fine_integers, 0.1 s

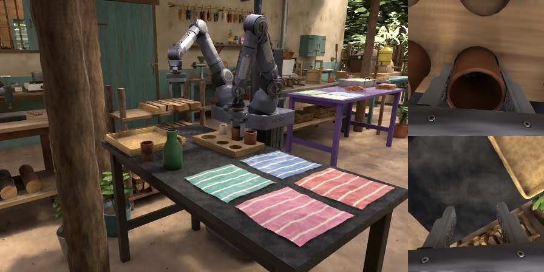R 419 -189 242, 0 0 -100, 87 -50 0, 51. L 287 180 67, 0 0 -100, 0 -100 0, 58. Base. Camera 1348 1259 480, -59 -76 -27, -79 62 -1
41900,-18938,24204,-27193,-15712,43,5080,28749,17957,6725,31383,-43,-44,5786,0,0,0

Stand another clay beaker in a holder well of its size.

41878,-18939,24213,-27198,-15711,37,5080,28749,17897,6567,31380,-34,-35,5201,-11,13,0
